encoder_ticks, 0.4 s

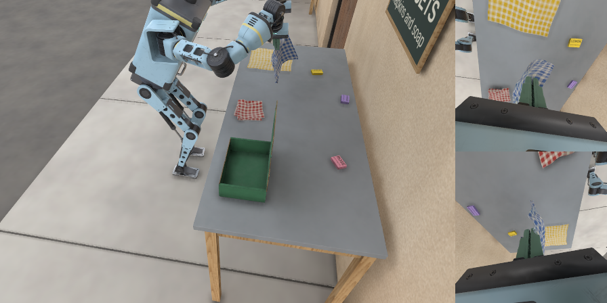R joints 120 36 -60 86 95 -100 -36, 576 -178 303, 15 34 -93, -99 7 -13, 2. L joints 137 14 -86 70 101 -96 -32, 585 45 304, 14 -9 -99, 99 0 14, 2. Torso joints 387. Base. Camera 554 -1558 973, -11 69 -71, 99 15 0
3408,2463,1369,3024,3130,910,1638,2,3610,2205,1071,2847,3193,959,1685,2,387,0,0,2048

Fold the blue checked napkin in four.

3408,2463,1369,3024,3130,910,1638,0,3610,2205,1071,2847,3193,959,1685,6,387,0,0,2048
